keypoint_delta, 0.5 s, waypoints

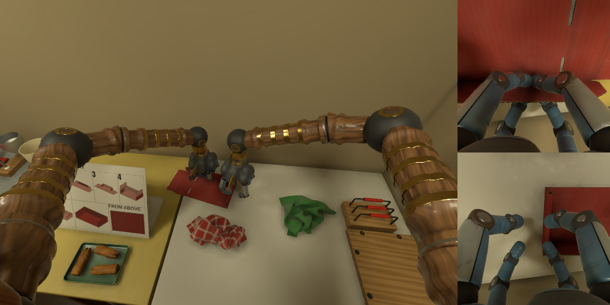R 35 782 535, 0 100 0, -45 0 89, 52, tips 0 -36 179, 36 0 179, 0 36 179, -35 0 179. L -112 843 654, 4 99 10, -90 8 -43, 3, tips 0 6 176, 11 -5 177, -6 -17 173, -18 -4 172. Base. Camera 863, 0 72 69, 100 0 0

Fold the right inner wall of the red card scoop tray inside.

R501499498492502514503500491t500502499i499500499m500498500r502500500 L500494500457504479543496521t500527502i523503501m505472504r472504505 B500500501
